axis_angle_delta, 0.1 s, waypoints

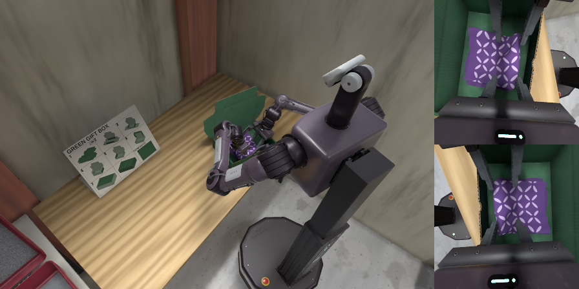R 456 -51 858, 4 36 -93, 100 3 6, 40. L 452 45 858, 8 -35 -93, -100 -6 -7, 40. Base. Camera -292 684 2073, 54 -34 -77, -52 -85 1

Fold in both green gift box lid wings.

right position: 0.0 0.0 0.8; rotation: -0.21 -0.97 0.16 1.1
left position: 0.0 0.0 0.8; rotation: 0.28 -0.93 0.23 1.5
base: 0.0 0.0 0.0
